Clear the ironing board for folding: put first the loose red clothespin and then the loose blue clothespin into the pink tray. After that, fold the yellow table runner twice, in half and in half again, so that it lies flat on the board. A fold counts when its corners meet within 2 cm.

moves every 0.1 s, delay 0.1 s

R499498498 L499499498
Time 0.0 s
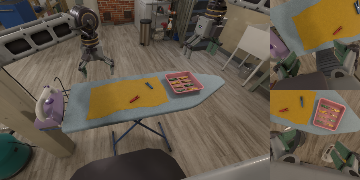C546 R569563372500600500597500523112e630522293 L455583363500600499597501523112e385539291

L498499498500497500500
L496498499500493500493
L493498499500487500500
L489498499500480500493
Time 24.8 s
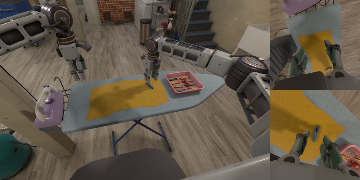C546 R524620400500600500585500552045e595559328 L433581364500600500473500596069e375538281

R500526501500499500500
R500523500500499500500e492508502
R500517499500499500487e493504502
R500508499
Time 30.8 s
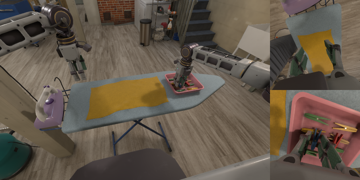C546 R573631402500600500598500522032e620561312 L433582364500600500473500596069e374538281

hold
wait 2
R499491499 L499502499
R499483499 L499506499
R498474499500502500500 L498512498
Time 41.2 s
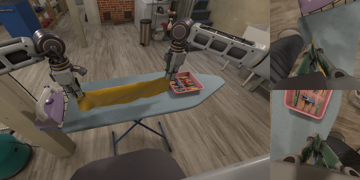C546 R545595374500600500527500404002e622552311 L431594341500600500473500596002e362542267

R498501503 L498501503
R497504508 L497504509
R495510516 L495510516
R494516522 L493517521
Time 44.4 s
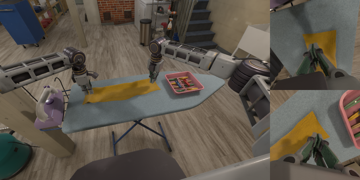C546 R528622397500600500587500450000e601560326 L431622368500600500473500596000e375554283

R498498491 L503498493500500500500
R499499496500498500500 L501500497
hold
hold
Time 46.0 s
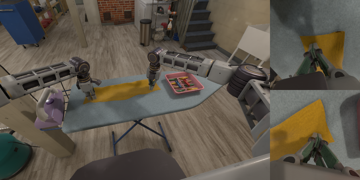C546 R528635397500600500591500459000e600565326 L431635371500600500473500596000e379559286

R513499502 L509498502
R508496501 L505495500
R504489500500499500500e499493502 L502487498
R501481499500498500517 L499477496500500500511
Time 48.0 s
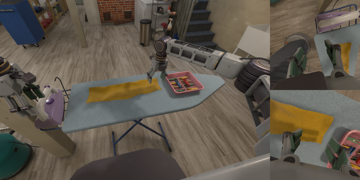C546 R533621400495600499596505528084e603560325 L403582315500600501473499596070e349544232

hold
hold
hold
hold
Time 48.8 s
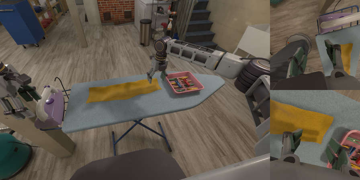C546 R533621400495600499596505528084e603560325 L403582314500600500473500596070e348545231

R501498499
hold
R501502500500501500493
R501508504500502500500
R502516508500504500484
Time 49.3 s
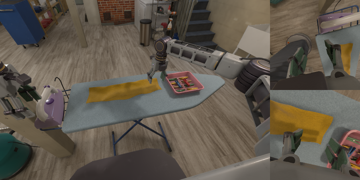C546 R533622400495600498596505527077e603560325 L403582314500600500473500596070e348545231

R503523511500507500500
R504525509500507500495
R502521505501504500500
R501514502
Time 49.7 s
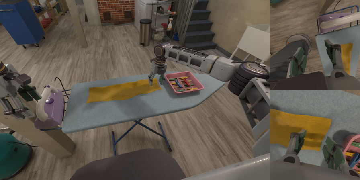C546 R534631405495600498598505519064e599563326 L403582314500600500473500596070e348545231

R501509500
R501504499
hold
hold
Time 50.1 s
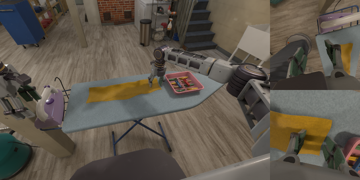C546 R534635405495600500598505518064e599565327 L403582314500600500473500596070e348545231

hold
R499500499499500500491
R497500498499500501483
R495499498
R493500497500500501484
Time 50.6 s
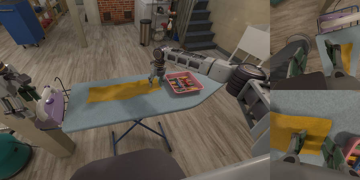C546 R534635405496600499598504518055e598565327 L403582314500600500473500596070e348545231

R493501497
R493501497499499501490 L500499499
R494500497
R495500497499500500490
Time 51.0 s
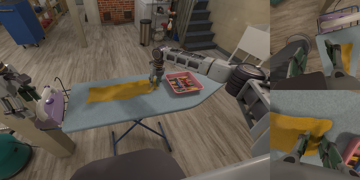C546 R531634405495600500598505518032e597565327 L403582314500600500473500596070e348545231

R495501497
R496501498500500500490
R495501498
R495501497500499500492 L500499499
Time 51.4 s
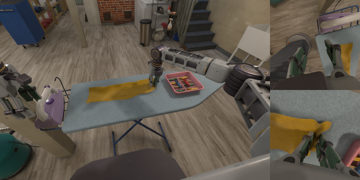C546 R529634405495600499598505518016e596566328 L403582314500600500473500596070e348545231

R494502497
R495502498
R494502497500500501495
R494503497
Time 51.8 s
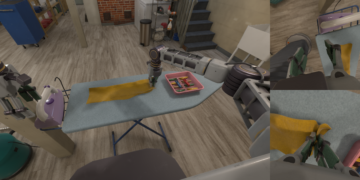C546 R528634404496600499598504518008e595566328 L403582314500600500473500596070e348545231

hold
R498501498
R499497498e496496503
R499492498
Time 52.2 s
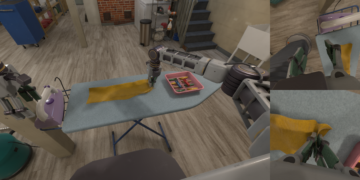C546 R526634404495600500598505518003e595566328 L403582314500600500473500596070e348545231

R500483498 L501498499
R501477498
R501474499
R501475499
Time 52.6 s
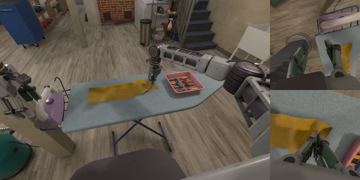C546 R526628404495600500598505518003e596562328 L403582314500600500473500596070e348545231

R500479500
R500485499 L500499499
R500492499
hold
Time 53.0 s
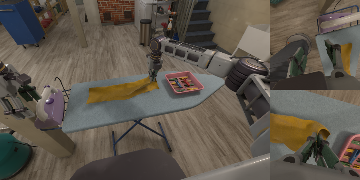C546 R526621404495600499598505518003e596560328 L403582314500600500473500596070e348545231

hold
hold
hold
R501499499
hold
R501499500
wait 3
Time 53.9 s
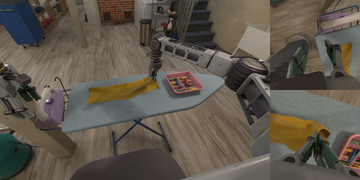C546 R526620404495600499598505518003e596560328 L403582314500600500473500596070e348545231

R500505498
R501511498
R501519499
R501523500500500500509
R500522498
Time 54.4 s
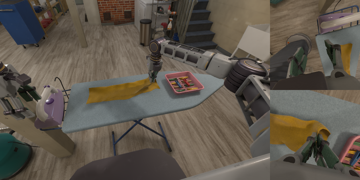C546 R526625404495600499598505518003e596562328 L403582314500600500473500596070e348545231

R500516499500500500510e495504501
R501508499500500500509
R503501499500500500513
R505498499
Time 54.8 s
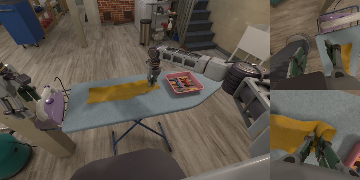C546 R526633404495600499598505518013e595564328 L403582314500600500473500596070e348545230

R507498500500500500524
R509498500
R510498501500500500514
R510499501
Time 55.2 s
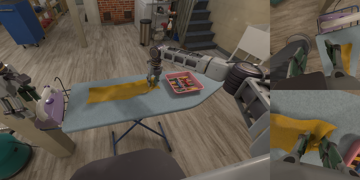C546 R528633404495600499598505518037e596564328 L403582314500600500473500596070e348545231

R510500501501500500521
R510500500
R509500500500500500514
R507500500
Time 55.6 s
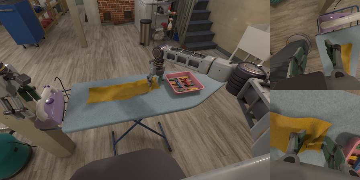C546 R533633405495600499598505518069e599564327 L403582314500600500473500596070e348545231

R505500500
R503499500
hold
R501498499
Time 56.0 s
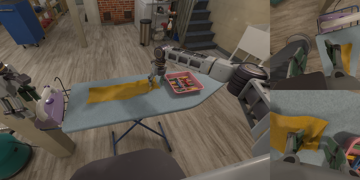C546 R534634405495600499598505518073e599565326 L403582314500600500473500596070e348545231

hold
R501498499500500500496
R502498499
R503498498501500499492
R504498497501500497500
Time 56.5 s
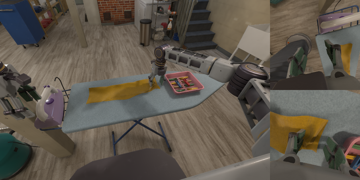C546 R535633406495600499598505518070e599564326 L403582314500600500473500596070e348545231

R505498497501500497491
R506498497500500497500
R508499496500500498491
R508499496
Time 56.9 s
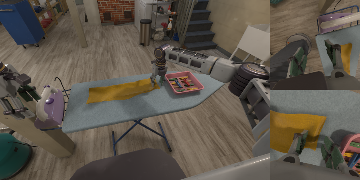C546 R537633405499600500598501518053e600564326 L403582314500600500473500596070e348545231

R508499495500500500491
R507498495
R507499496500500500491
R508499496
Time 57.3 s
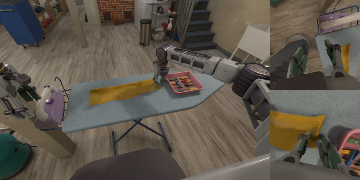C546 R540633403500600500598500518037e603564325 L403582314500600500473500596070e348545231

R507498496500500500494
R507495496
R505491497500500500505
R502486498
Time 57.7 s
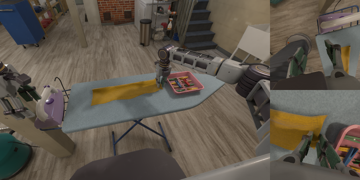C546 R542633402500600500598500518023e605564323 L403582314500600500473500596070e348545231

R497484500500500501520
R491487502e491495506
R486492503500500502528e487496509
R483496503499500502500
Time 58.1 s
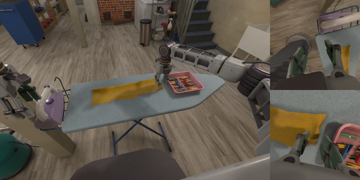C546 R541628402499600500598501518047e605562324 L403582314500600500473500596070e348545231

R485498502499500502519
R487497502500500502500
R492497501
R496498500500500501500
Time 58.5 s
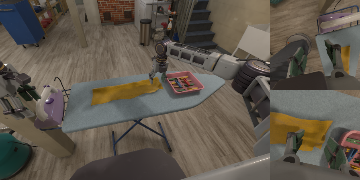C546 R535626404496600499598504518074e600561326 L403581314500600500473500596070e348545231

hold
hold
hold
R499501495501499499494
R498503491501499498487
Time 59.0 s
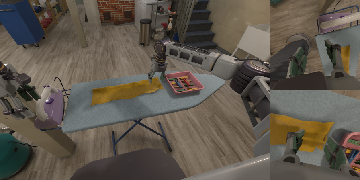C546 R534626404495600499598505518074e600561326 L403581314500600500473500596070e348545231

R497507487501499497500
R497510487500498497500
R497513491500499498500
R499513496
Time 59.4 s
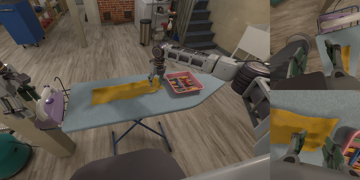C546 R533630400499600500598501520061e601562326 L403581314500600500473500596070e348545231

R500510498
R501507499500499500504
R502503499
R503502499500500500506
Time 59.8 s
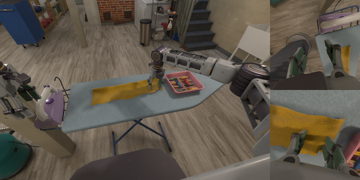C546 R532634399500600500598500521064e601564326 L403581314500600500473500596070e348545231

R504502500
R505502500500500500504
R505502500
R504500500
